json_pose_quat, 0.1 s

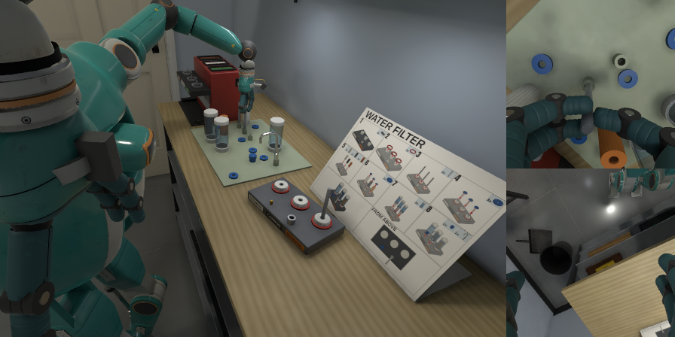R 260 -319 350, 0 0 -100, 0 100 0, 126, tips 0 -75 146, 12 74 147, -12 74 147. L 347 619 106, 1 0 -100, -25 -97 0, 0, tips 0 10 129, 12 -6 130, -12 -7 130. Base. Camera 398 -478 571, -1 83 -56, 100 4 5
{"right": {"position": [0.260, -0.319, 0.350], "rotation": [0.001, 0.001, 1.000, 0.000], "gripper": 0.126, "thumb": [0.000, -0.075, 0.146], "index": [0.012, 0.074, 0.147], "middle": [-0.012, 0.074, 0.147]}, "left": {"position": [0.347, 0.619, 0.106], "rotation": [0.002, 0.992, -0.125, 0.004], "gripper": 0.000, "thumb": [0.000, 0.010, 0.129], "index": [0.012, -0.006, 0.130], "middle": [-0.012, -0.007, 0.130]}, "base": [0.000, 0.000, 0.000]}

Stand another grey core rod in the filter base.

{"left": {"position": [0.348, 0.620, 0.123], "thumb": [0.000, 0.009, 0.129], "middle": [-0.012, -0.006, 0.130]}}
